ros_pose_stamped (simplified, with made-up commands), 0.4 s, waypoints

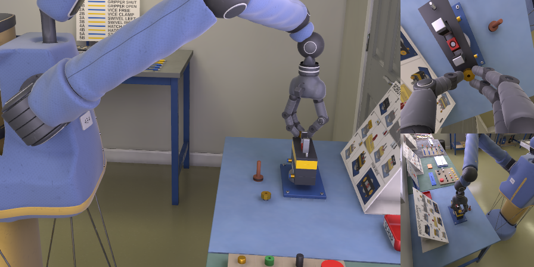R 804 32 139, 1 1 -100, -82 57 0, 13, tips 0 -18 174, 15 19 176, -15 16 176. Base. Camera 500 -1492 680, -1 94 -34, 100 1 1
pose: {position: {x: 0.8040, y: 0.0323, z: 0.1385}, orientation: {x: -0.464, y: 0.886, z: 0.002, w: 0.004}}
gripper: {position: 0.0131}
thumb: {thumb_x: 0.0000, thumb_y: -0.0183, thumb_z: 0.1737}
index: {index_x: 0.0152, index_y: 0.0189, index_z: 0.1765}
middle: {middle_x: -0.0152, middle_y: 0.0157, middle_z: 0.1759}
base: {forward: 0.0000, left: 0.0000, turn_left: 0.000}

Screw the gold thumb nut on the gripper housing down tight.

pose: {position: {x: 0.8030, y: 0.0323, z: 0.1385}, orientation: {x: -0.378, y: 0.926, z: 0.000, w: 0.002}}
gripper: {position: 0.0170}
thumb: {thumb_x: 0.0000, thumb_y: -0.0210, thumb_z: 0.1742}
index: {index_x: 0.0152, index_y: 0.0212, index_z: 0.1769}
middle: {middle_x: -0.0152, middle_y: 0.0182, middle_z: 0.1764}
base: {forward: 0.0001, left: 0.0000, turn_left: 0.000}
